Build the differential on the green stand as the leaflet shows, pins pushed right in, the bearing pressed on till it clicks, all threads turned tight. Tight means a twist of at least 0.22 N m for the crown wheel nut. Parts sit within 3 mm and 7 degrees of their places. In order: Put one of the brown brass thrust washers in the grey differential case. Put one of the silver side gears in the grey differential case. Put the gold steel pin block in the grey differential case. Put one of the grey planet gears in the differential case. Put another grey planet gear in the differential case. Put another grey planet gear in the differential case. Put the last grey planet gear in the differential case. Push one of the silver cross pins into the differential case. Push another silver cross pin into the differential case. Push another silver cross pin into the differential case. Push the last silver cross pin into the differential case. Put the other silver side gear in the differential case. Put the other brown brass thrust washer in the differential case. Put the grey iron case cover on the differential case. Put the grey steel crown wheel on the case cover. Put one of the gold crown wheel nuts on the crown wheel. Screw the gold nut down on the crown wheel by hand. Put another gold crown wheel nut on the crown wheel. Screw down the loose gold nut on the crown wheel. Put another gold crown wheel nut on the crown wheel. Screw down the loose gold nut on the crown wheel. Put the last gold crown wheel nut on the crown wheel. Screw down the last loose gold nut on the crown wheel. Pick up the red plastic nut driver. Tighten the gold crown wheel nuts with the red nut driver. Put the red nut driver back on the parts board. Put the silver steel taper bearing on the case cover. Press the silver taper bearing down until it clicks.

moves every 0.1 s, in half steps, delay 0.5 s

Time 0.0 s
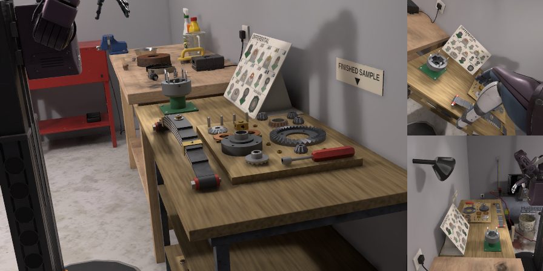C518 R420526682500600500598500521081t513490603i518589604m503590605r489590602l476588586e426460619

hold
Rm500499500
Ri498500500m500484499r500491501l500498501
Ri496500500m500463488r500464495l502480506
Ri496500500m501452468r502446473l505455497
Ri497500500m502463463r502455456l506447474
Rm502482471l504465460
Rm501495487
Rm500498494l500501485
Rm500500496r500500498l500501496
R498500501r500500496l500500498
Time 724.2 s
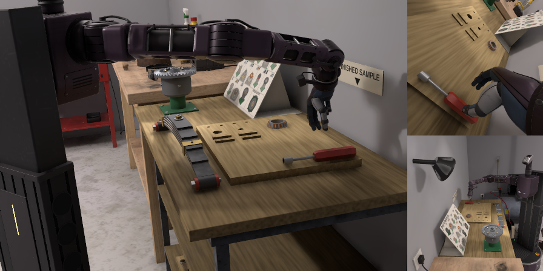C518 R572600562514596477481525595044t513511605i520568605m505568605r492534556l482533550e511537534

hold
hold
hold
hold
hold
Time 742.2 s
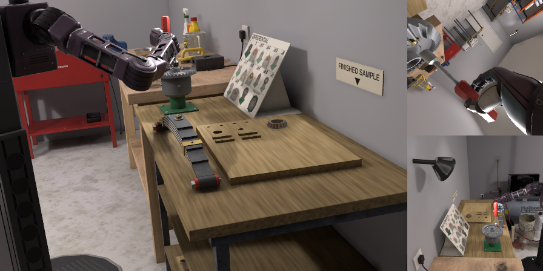C518 R459553730535490593406496534023t514521604i520556606m505557605r491536547l482535543e447566619

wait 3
R496504502495504494500t500517495e502496495
R495510503490510489500e503492492
R495512503491508491500e499498494
R496512500e495506498
R497510499e496508500
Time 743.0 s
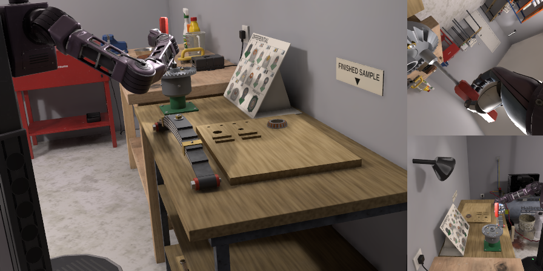C518 R458553730534490594406495533023t514521604i520556606m505557605r491536547l482535543e445568619

R498504501e497504499
hold
hold
hold
hold
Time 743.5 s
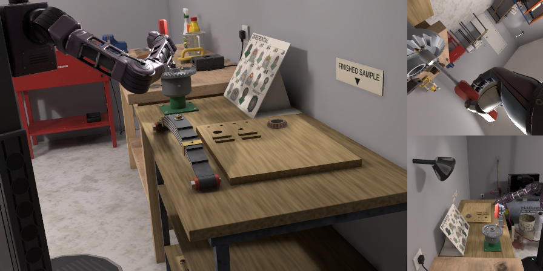C518 R457556730537492592407502538023t513521604i520556606m505557605r491536547l482535543e445568618

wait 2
R496498500e496508500
R496500500e495512503
R496502500e495512503
R496502502500502500500e496506500
R496502502500504500500e496502497
R496504502499500498500e496504502
R498504501499496498500
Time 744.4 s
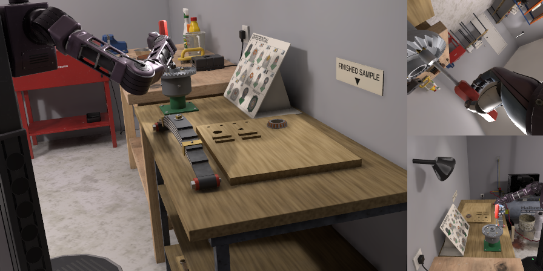C518 R457556730537492592407502538023t513521604i520556606m505557605r491536547l482535543e444570618

R498504501500500500500
R496504502500508500500
R494504501500514500500
R494502501500514500500
hold
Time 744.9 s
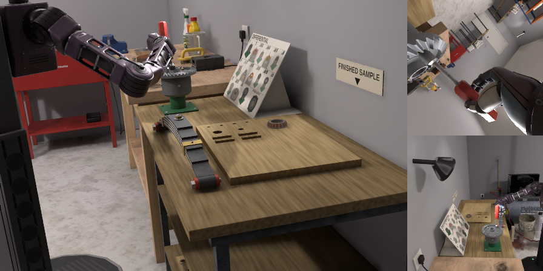C518 R457558730537492592407503538023t513521604i520556606m505557605r491536547l482535543e444571619

R496500502500504500500
R498500501
hold
hold
hold
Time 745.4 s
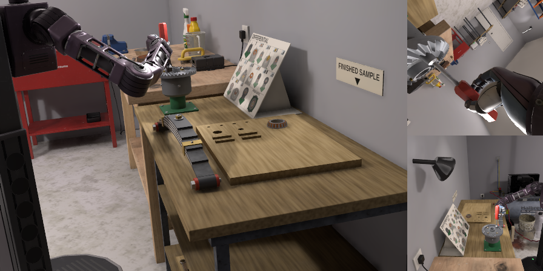C518 R457559730545493589411502545023t513521604i520556606m505557605r491536547l482535543e444570617

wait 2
R495500504499510498500t502530488i498484494m499486494r500500501l500500501
R493498508499518498500t505544475i497475489m499478489
R488496508500520500500t507547470i497473487m499476487
R492496502503518501500t507548469i497472487m500475487
R498496496502518499500t508548468r500500499l500500499
R496498500500520500500
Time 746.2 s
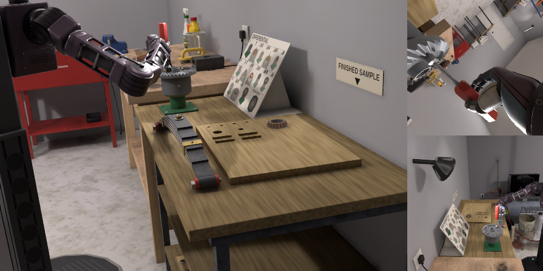C518 R457559730546493588412502547023t513521604i520556606m505557605r491536547l482535543e444568616

R495498503498526501500m500475487
R494500505498530501500
R495500507498530501500e513478536
R494500505500530500500e513478540
R495500504499530498500e510484544
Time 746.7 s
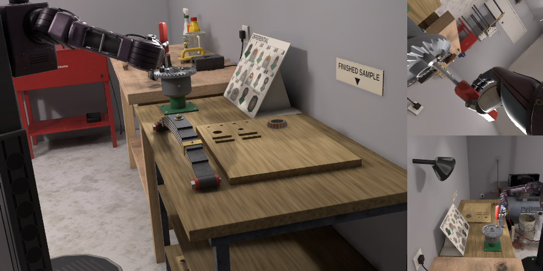C518 R457559730561492579421502561021t512521604i519555605m504555605r491536547l481535543e454548617

R496500506500530500500e508488549
R496500506500530500500e507490552
R494500505500528500500e505488553
R495500504500526500500e502494550
R497500504500518500500
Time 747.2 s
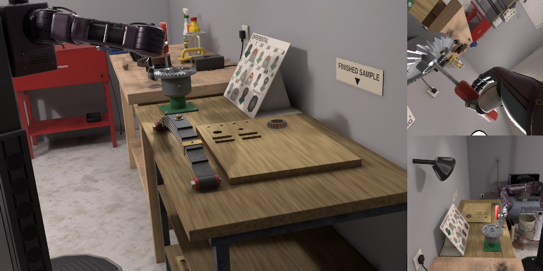C518 R457559731578493563437502578021t512522604i519555605m505555605r491536547l481535543e456543624

R496500502500510500500
hold
hold
hold
hold
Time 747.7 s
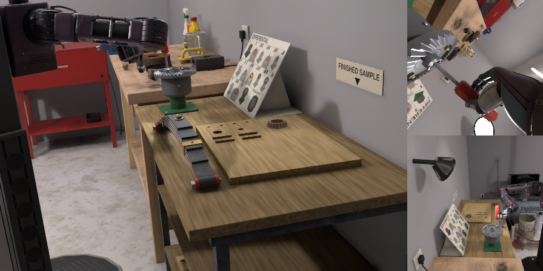C518 R457559731591493540460502592021t512522604i519555605m505555605r491536547l481535543e458540638

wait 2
R497498504500510500500
R498498505499520498500
R496498506499524498500e494518538
R497500504500516500500
R498500501
hold
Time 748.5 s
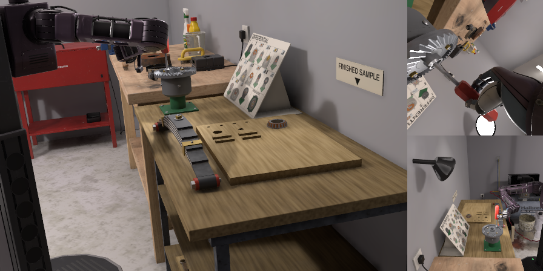C518 R457559731593493537463502593021t512522604i519555605m505555605r491536547l481535543e458541640

hold
hold
hold
hold
hold
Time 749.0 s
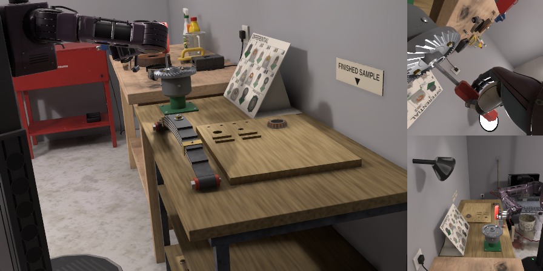C518 R457559732597493525476502597021t512522604i519555605m505555605r491536547l481535543e457543646

R497498499500490500500
R498498496500480500500
R499498494500476500500
R497498495500478500500
R497498499499486498500
hold
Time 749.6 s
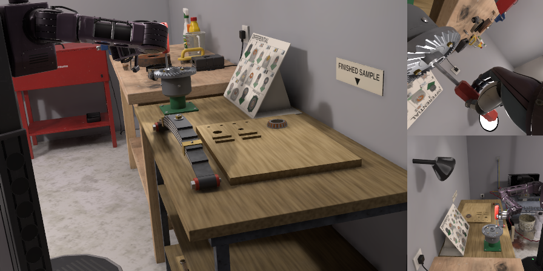C518 R457559732596493525475502597021t512522604i519555605m505555605r491536547l481535543e457543646

R498498501
R497498499500500500500
Rt507546471i497474488m499476488r500501500
R498492501500498500500t505541478i498478490m499480490
R498486501500496500500t503535484i498482493m499484493
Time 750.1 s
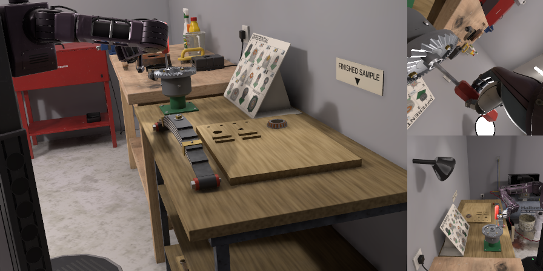C518 R457559731591493541459502591021t513522604i519555605m505555605r491536547l481535543e458541637

R497482499500494500500t502530488i498485495m500487495e503478492
R497482499t501527491i498487496m501488496e504476494
R497478499500498500500t501525491i499488496m501489496e503476496
R496478502t501524492i498489496m500490496e503474501
Rt502523493i498490497
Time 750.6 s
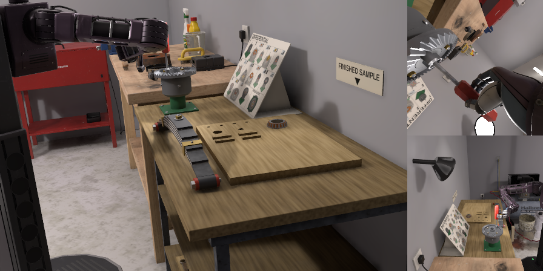C518 R457558731591493542458502591021t513521604i521555605m504555605r491536547l481535543e458540636

R498494501t502522493
R497498499t502521494
Ri498491498m499491497
hold
hold
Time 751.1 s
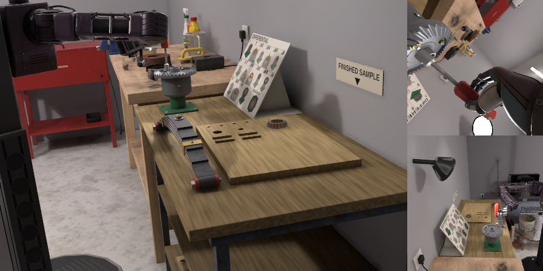C518 R457553731590493544456502590023t512520604i521555605m506556606r491536547l481535543e459534636

Rt502520494
hold
Ri499490497
hold
hold
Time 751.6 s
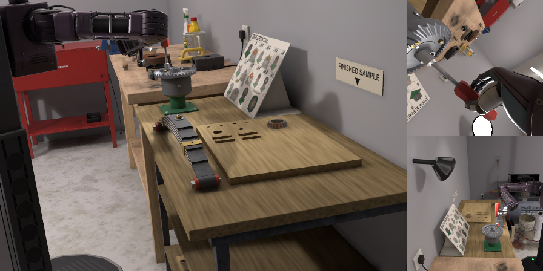C518 R457553731590493544456502590023t512520605i520555606m505556606r491536547l481535543e459534636

R499498498502488499500e500486482
R501498497502476499500
R502498495502466499500
R501498493501462502500
R499498494501460502500e492500446
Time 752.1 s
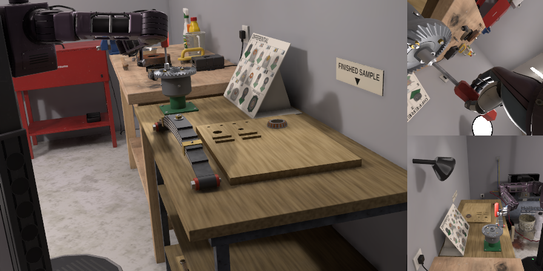C518 R457553731590493544456502590023t513520605i520555606m505556606r491536547l481535543e459534636

R500498496503460501500
R501500497502462499500
R503502496500466500500
R503500496500470500500
R503500496500472500500
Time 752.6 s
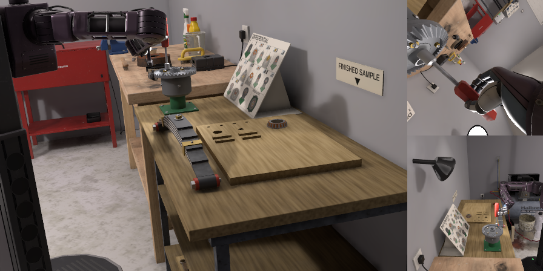C518 R457553731574492567433500574023t513520605i520555606m505556606r491536547l481535543e458532624

R499500498500474500500
R499498498502470499500
R499498498503464501500
R499500498501460502500t503519495
R501500497500460500500
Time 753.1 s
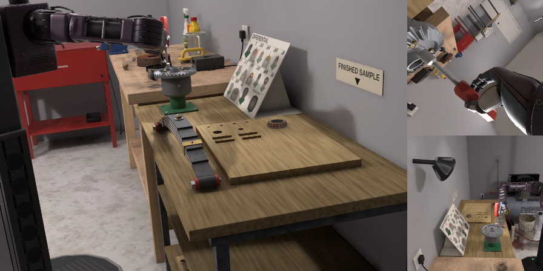C518 R458553730551492585414500552023t513520605i520555606m505556606r491536547l481535543e456536617

R502500499500464500500
R502500499500470500500
R499498498500480500500t501520494m500492497
R497498499500490500500
hold
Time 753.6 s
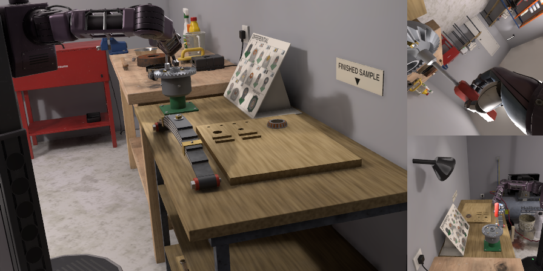C518 R458553730523490597403499523023t514520605i520555606m505556606r491536547l481535543e458527623

hold
hold
hold
hold
R496504500500504496500t500520494
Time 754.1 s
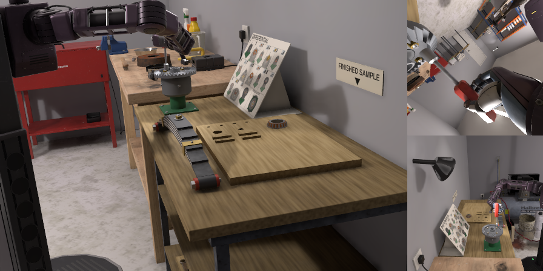C518 R458553729507491599400499507023t514520605i521555606m505555606r491536547l481535543e458526628

R494510501500508491500
R494512501501508493500
R496510502
R496506502
hold
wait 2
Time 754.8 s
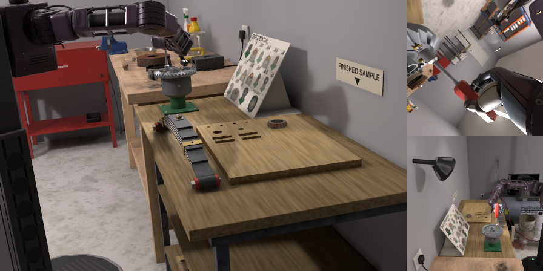C518 R458555730511490599401502511023t514520605i521555606m505555606r491536547l481535543e458527627

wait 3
R497500499502496499500
R496500497500492500500
R496502497
R497502499500498500500
hold
R496502502500502500500
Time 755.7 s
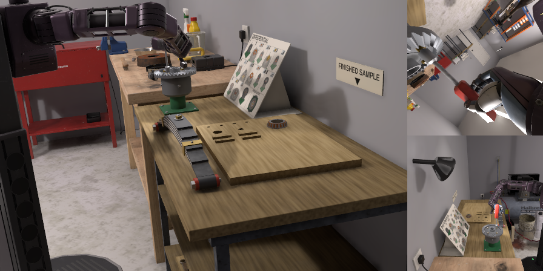C518 R458556730511490599401502512023t514520605i521555606m505555606r491536547l481535543e458528627

R496502502499500498500
R497502499499496498500
R497502499500500500500
R496504502500508500500
R495504503502514499500
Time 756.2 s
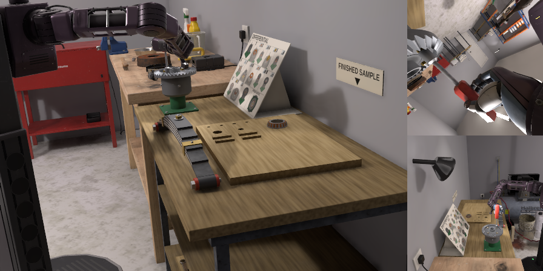C518 R457557729508490599400502508023t514520605i521555606m505555606r491536547l481535543e458528628

R494504501502514499500
R495502498500510500500
Re500494496
hold
Rt499520494
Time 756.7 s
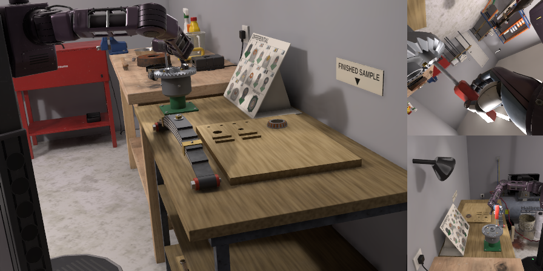C518 R457558730511490599401503511023t514520605i521555606m505555606r491536547l481535543e458529627

hold
hold
hold
hold
R495498503500510500500t502533487i497484494m499486494r500499501l501500501
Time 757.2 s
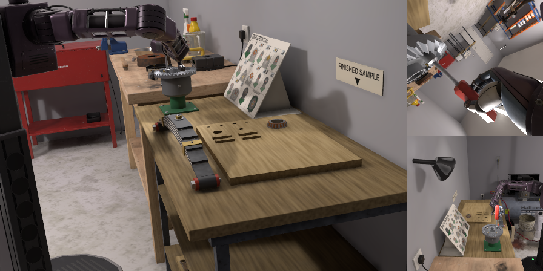C518 R457559729517490598401503517023t514520605i521555606m505555606r491536547l481535543e458529626

R493498503500520500500t505546473i496476489m499478488
R492498502500528500500t507550467i496473487m499475486
R492498502501530497500t507550466i496472486m499474485r500500499
R492498502502530499500r500501499
R493498503500532500500l500500499
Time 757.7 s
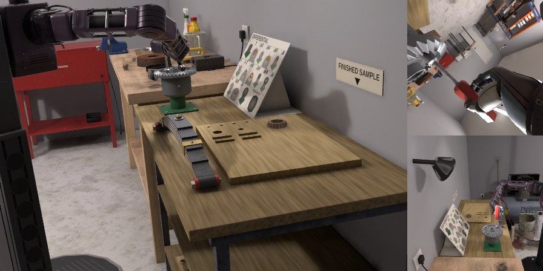C518 R457559729517490598402503517023t513520605i521555606m505555606r491536547l481535543e458529625

R493498503500532500500e488550479
R493498503499530498500e487552482
R491496504502528499500e492536497
R489498505502528499500e501510511
R494498505499532498500e508488521
